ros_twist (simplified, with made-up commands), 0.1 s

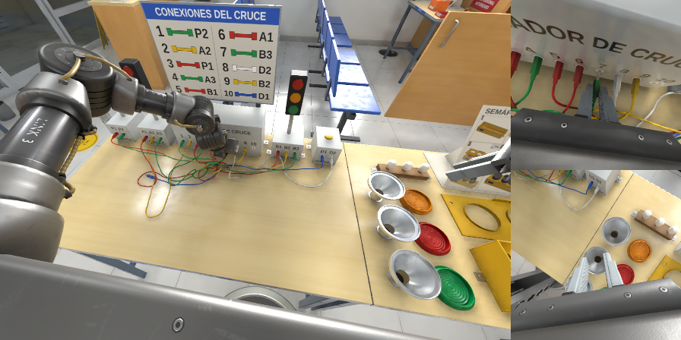R 441 -374 297, 30 30 -91, 71 -71 0, 26. L 643 212 60, 55 1 -84, 0 -100 -1, 12. Base. Camera 125 12 614, 62 10 -78, 16 -99 0

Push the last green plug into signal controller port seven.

right_twist: {linear: {x: 0.000, y: 0.000, z: 0.000}, angular: {x: 0.00, y: 0.00, z: 0.00}}
right_gripper: {position: 0.026}
left_twist: {linear: {x: 0.055, y: -0.002, z: -0.002}, angular: {x: 0.00, y: 0.00, z: 0.00}}
left_gripper: {position: 0.000}
cmd_vel: {linear: {x: 0.000, y: 0.000}, angular: {z: 0.00}}
